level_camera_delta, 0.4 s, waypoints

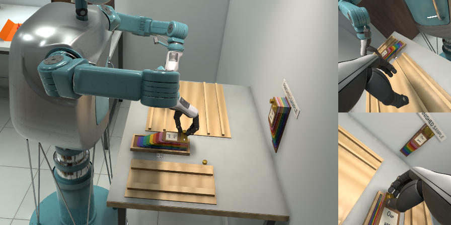R 114 746 992, 0 100 -1, 98 0 -21, 13, tips 14 30 124, 24 59 125, 6 58 125. L 52 709 1245, 0 100 0, 5 0 100, 65, tips 15 -7 124, 21 -86 125, 4 -86 125. Base. Camera 808, 4 56 83, 100 -7 0

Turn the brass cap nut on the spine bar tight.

R500502500500400502508t500499500i500506500m500507500 L499500499499500499501t500500500i500500500m500500500 B500500500
